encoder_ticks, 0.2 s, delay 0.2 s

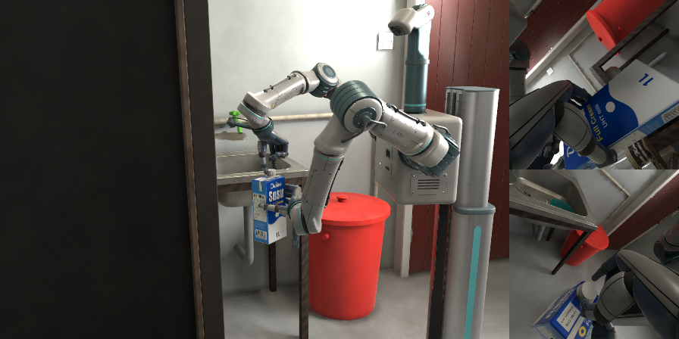R joints 130 0 53 73 16 -146 -129, 475 -26 100, -2 2 -100, -50 -86 -1, 21, tips 16 21 121, 16 76 123, 7 36 86, -8 31 78, -18 32 70. L joints 128 28 12 122 -116 76 -105, 465 9 0, 77 -64 0, 64 77 0, 85, tips 16 7 122, 22 -95 122, 5 -91 123, -12 -91 119, -27 -91 104. Torso joints 609. Camera 486 1284 406, 3 -97 -23, -100 -2 -3
3532,2046,2655,2881,2233,385,578,21,16,21,121,16,76,123,7,36,86,-8,31,78,-18,32,70,3499,2370,2180,3442,723,2907,849,85,16,7,122,22,-95,122,5,-91,123,-12,-91,119,-27,-91,104,609

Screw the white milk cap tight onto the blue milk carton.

3521,2053,2661,2893,2206,406,573,27,15,15,122,15,80,123,7,36,87,-8,32,78,-18,32,71,3500,2372,2180,3443,723,2908,846,69,10,-42,118,21,-76,124,5,-77,122,-11,-85,119,-27,-89,105,609
